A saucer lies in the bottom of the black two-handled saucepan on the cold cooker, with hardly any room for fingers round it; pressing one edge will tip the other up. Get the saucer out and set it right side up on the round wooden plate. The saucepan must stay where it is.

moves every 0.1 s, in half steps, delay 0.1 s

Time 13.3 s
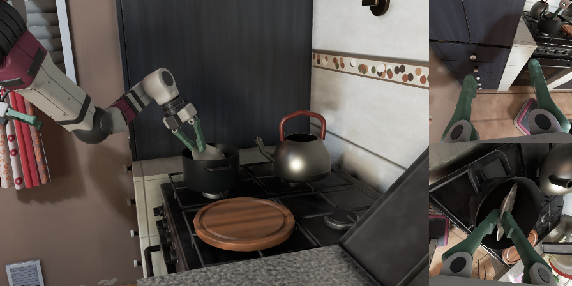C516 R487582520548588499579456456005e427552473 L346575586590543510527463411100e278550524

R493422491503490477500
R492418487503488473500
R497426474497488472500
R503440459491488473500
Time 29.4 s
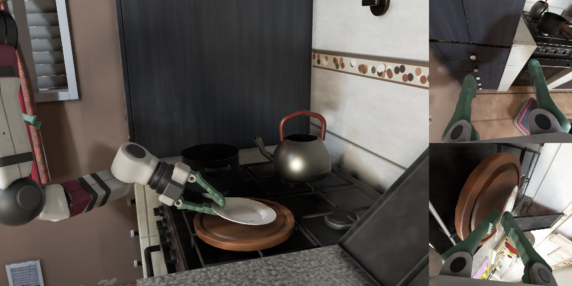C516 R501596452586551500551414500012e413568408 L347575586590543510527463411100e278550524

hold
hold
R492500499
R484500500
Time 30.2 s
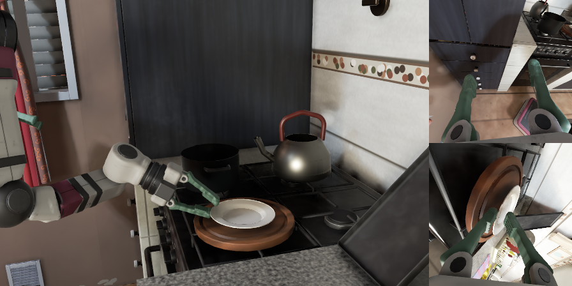C516 R494595452586551500551414500016e407569408 L347575586590543510527463411100e278550524

R460476499
R462456499500500500539
R466436500
R472422501500500500537
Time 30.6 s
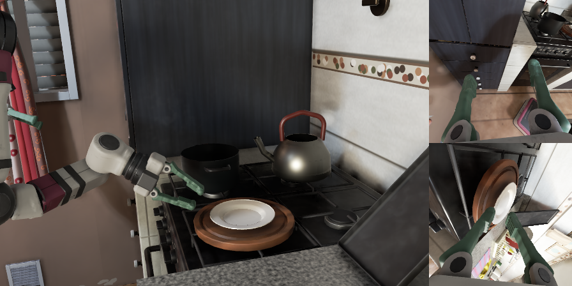C516 R486586452586551500551414500031e398569409 L347575586590543510527463411100e278550524

R480416500
R488418501
R494436501
R496460500
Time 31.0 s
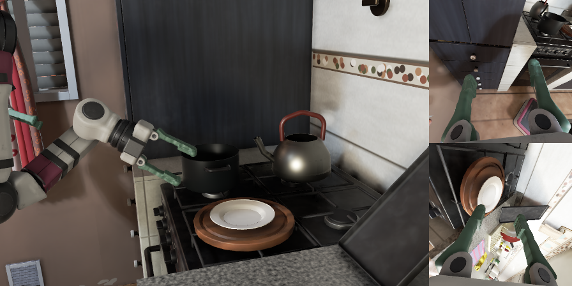C516 R482569452586552500552414500060e400571414 L347575586590543510527463411100e278550524

R498480500
hold
hold
hold
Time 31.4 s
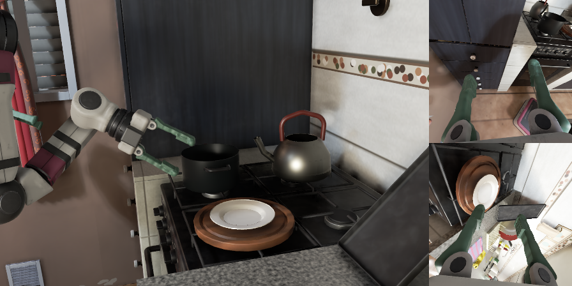C516 R482566452586551500551414500060e401571415 L347575586590543510527463411100e278550524

hold
hold
hold
hold
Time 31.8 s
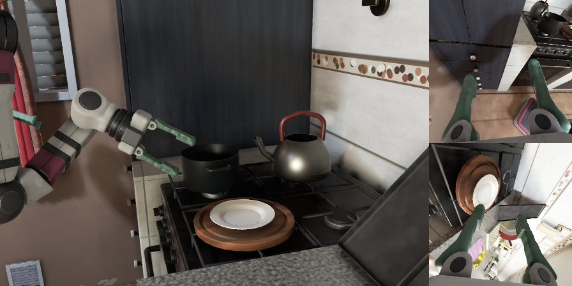C516 R482566452586551500551414500060e401571415 L347575586590543510527463411100e278550524

hold
hold
hold
hold
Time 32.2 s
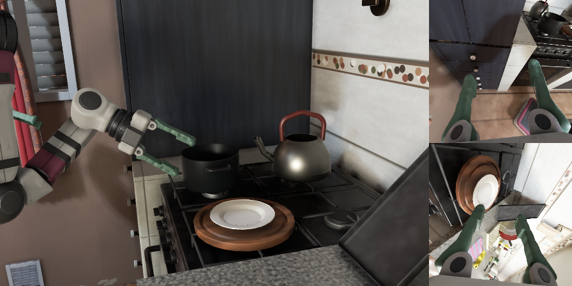C516 R482566452586551500551414500060e401571415 L347575586590543510527463411100e278550524

done
